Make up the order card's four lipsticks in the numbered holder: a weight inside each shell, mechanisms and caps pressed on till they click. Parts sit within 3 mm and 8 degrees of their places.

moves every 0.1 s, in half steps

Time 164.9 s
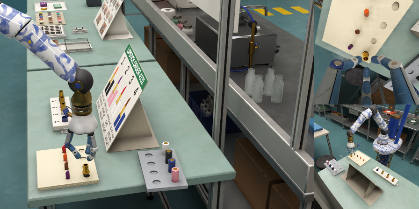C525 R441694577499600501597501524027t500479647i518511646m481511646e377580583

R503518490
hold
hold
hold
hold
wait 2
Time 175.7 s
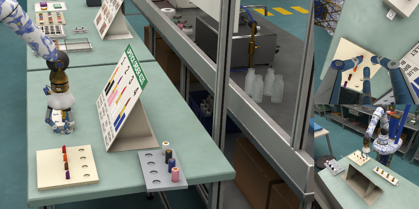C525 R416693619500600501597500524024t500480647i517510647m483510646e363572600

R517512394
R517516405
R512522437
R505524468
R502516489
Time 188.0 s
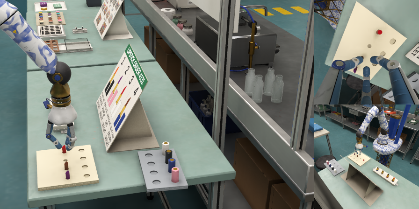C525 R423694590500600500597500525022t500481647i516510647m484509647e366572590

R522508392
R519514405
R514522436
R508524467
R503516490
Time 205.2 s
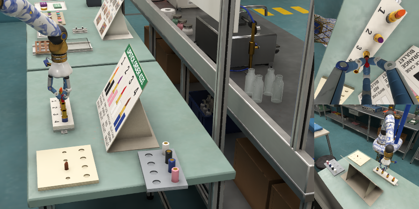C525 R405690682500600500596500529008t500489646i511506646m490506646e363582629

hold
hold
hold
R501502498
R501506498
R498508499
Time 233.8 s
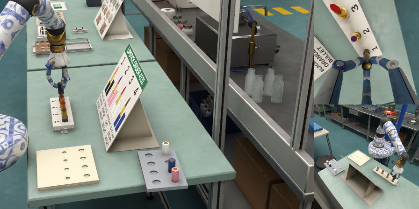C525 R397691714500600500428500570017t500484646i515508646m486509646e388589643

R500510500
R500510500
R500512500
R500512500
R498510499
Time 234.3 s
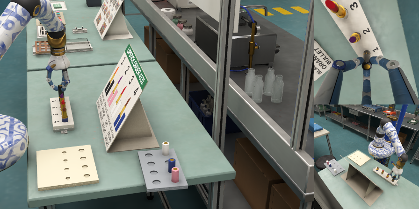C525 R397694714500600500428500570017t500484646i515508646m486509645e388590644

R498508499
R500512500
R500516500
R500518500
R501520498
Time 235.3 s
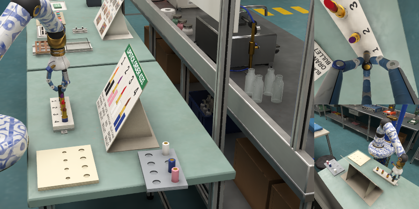C525 R397695714500600500428500569017t500484645i515509646m486508645e388591645

hold
R501502498t500509496i488493494m512493494
R501500498t500501500i499499500m501499500
R500500500t500499500i501500500m499500500
R500500500t500499500i501501500m499501500
R500498500t500498499i502501499m499501499
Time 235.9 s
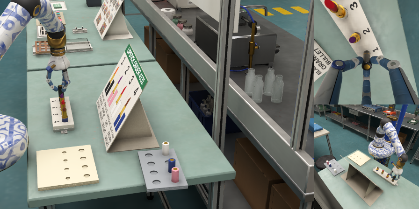C525 R397694714500600500428500570021t500482646i516510646m484509646e388590644

R500494500t500498500i502501500m498501500
R500476500t500496500i503502500m497502500
R501458494500502500500t500497500
R517458464t500497500i503501500
R534470430499502497500i502501500m498501500
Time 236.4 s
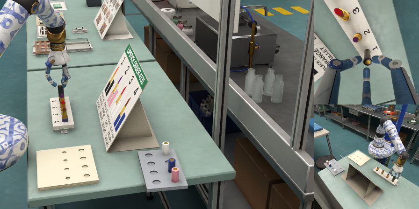C525 R398688711500600500429500570029t500478646i520512646m481511646e387586640

R546484406t500498500
R548496398t500498501
R551502398t500499501
R552502396498502499500
R549502397
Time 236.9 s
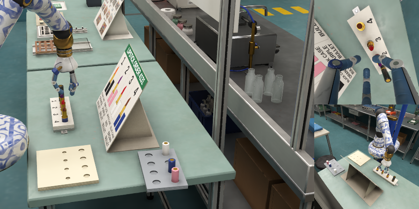C525 R411686685502600501429501571032t500476647i521512646m479512646e388576623

R549502397
R552502396498500499500
R552502396
R551502398498502499500
R551504398
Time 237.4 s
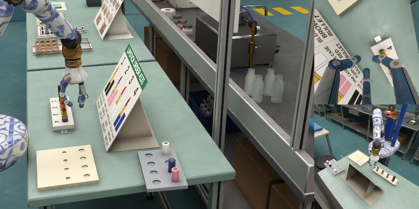C525 R424687658502600500430501571032t500476647i521512646m479512646e386571608

R551504398499502497500
R551502398
R554500400
R558502402
R561504404498502499500
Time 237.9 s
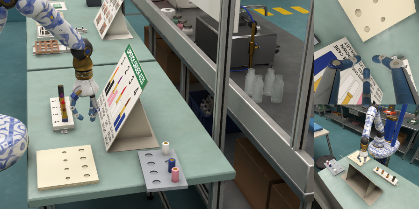C525 R438688632503600500431502572032t500476647i521512646m479512646e387570596

R565504406499502497500
R568502408
R573502411499502497500
R576504415
R579504417499502497500
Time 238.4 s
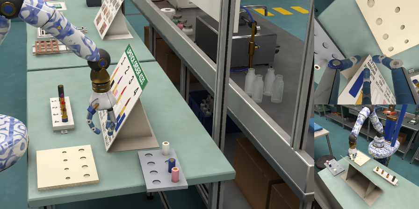C525 R456689608504600500432502573032t500476647i521512646m479512646e394575586

R583502421
R587502423
R589504427499502497500
R592504431
R595504437500502496500
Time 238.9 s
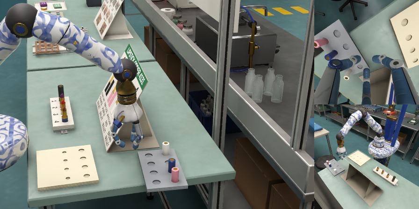C525 R478689588504600500433503574032t500476647i521512646m479512646e405587576

R599504442
R602504444
R605504448
R599506454500502496500
R588512461
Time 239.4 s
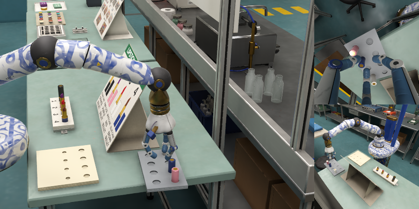C525 R504690573505600501433503574032t500476647i521512646m479512646e421610573

R559520474
R530526488
R513516498
hold
R501500503498500499500
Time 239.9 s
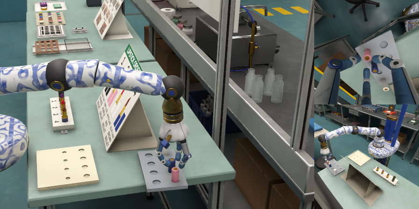C525 R512694569507600501434504575032t500476647i521512646m479512646e427626576

hold
hold
hold
hold
R500518500
R499534497
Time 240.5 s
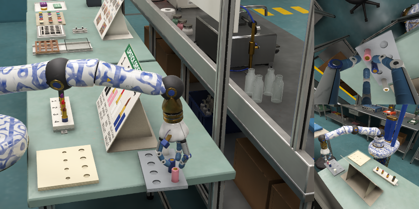C525 R512696570507600500434504575032t500476647i521512646m479512646e427625576

R499542497
R498538499
R500524500
hold
R500500500
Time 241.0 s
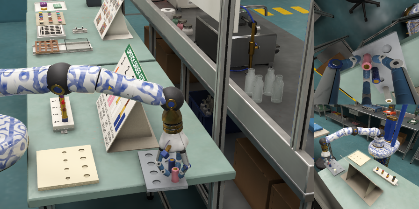C525 R512703569507600500434504575032t500476647i521512646m479512646e427628576

hold
hold
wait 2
Rt500505500i496498501m504498501
Ri491495501m509495501
Rt500505500m508495500
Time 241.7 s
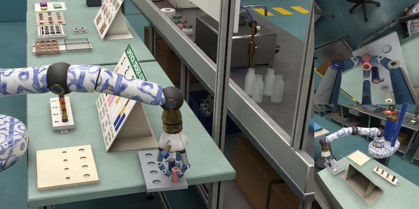C525 R512703569507600500434504575026t500479647i518511647m482510647e427628576

Rt500505500
Rt500502499i497498498m503499498
Rt500508496i489494493m511495494
Rt500514493i481489488m519490489
Rt500518491i477486485m523487486
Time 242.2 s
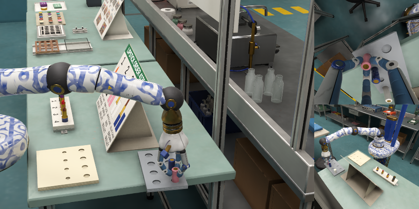C525 R512703569507600500434504575018t500482646i514509647m485508646e427628576

R500488500i478487486m523488486
R500466500
R489444507
R466428519500498500500
R440432532
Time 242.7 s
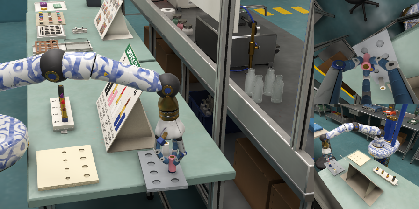C525 R509693571507600500433505574018t500482646i514508646m485508646e424618575

R416452544
R403474554501498503500
R398484558
R401488562501498503500
R403488566
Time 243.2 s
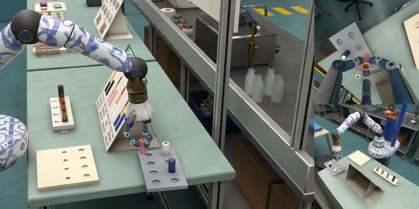C525 R483686586508600500432505573018t500482646i514508646m485507646e408589576

R407488571
R410488574501498503500
R410490577
R414490579
R417488581501498503500
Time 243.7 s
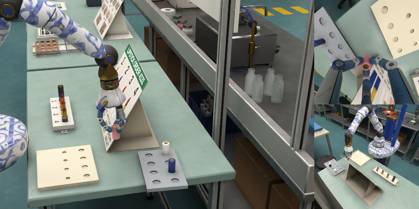C525 R461683606508600500432505573018t500482646i514509646m485507646e394575584

R422488584
R425490588501498503500i479486486m523490486
R426490591
R429490593501498503500
R432488592
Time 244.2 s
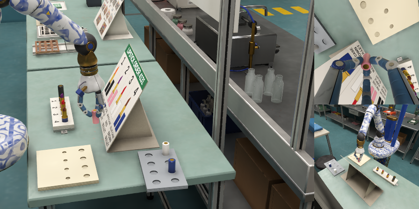C525 R442680629507600500431505572017t500482646i514508647m486508646e383568594

R435490594501498503500
R439490596
R440490597
R442490598
R442490598502498501500
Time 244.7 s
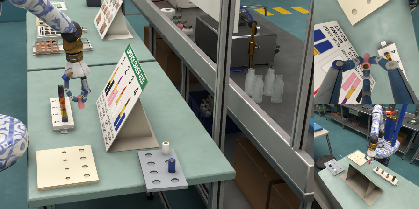C525 R426678654507600500430504571017t500482646i514508647m486508646e379567603

R442490598
R442488598501498503500
R442490598
R444490599500498500500
R442490598
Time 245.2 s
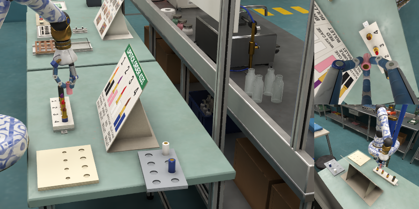C525 R411675680506600500429504570017t500482646i514508647m486508646e381570615

R444492595502498501500
R447496590
R459506569502498501500
R476518541
R490518517
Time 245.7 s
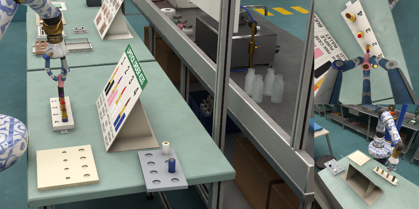C525 R401676698505600500428504569017t500482646i514508647m486508646e383575627

R498510503
hold
hold
hold
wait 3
R499512502
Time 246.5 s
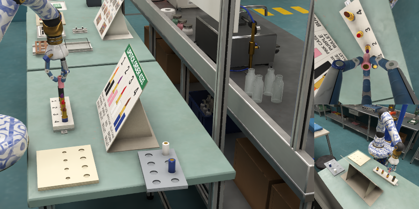C525 R401677698505600501428503569017t500482646i514508647m486508646e383576628

R498524503497500501500
R499534502495500501500
R500538500
R501536498
R498528499
